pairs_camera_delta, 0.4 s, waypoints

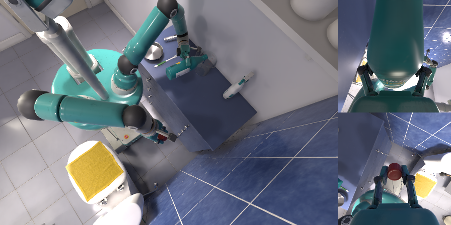R -29 100 691, 32 37 87, -39 89 -23, 34. L 103 -259 964, 10 98 -17, 8 -17 -98, 82. Camera 1028, 8 -27 -96

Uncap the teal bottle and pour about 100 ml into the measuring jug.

R: position x=+0 y=+0 z=+0 grip=-34 | L: position x=+0 y=+0 z=-1 rotation rx=+0.0 ry=-0.2 rz=+0.1 grip=-9
